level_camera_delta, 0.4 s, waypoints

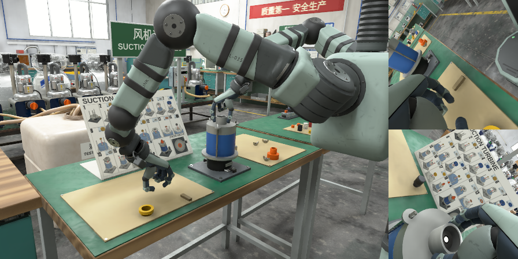R 102 229 1007, 0 100 1, -92 0 40, 36, tips 13 14 105, 20 64 106, 5 62 105, -8 36 47. L -92 359 708, 0 100 0, -75 0 -66, 15, tips 14 -20 90, 14 -59 92, 6 -37 63, -8 -34 55. Base. Camera 416, 0 26 97, 100 -1 0

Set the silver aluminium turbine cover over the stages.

R502482502500500500514t500492500i500508500m500508500r500499504 L500500500500500500501t500500500i500500500m500500500r500500500 B500500500
